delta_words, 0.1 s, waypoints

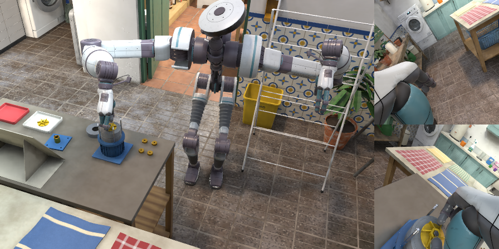R -319 1084 1327, 0 100 0, -10 0 -99, 17, tips 24 32 133, 26 85 135, 8 54 93. L 661 995 1447, 0 100 0, 17 0 98, 119, tips 21 14 152, 30 -130 154, 6 -130 154. Base. Camera 1253, 2 63 78, 100 -4 0

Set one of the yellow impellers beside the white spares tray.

R left 1 down 7 tipaway 0 open 1t500500500i500499500m500500500 L right 0 B500500500
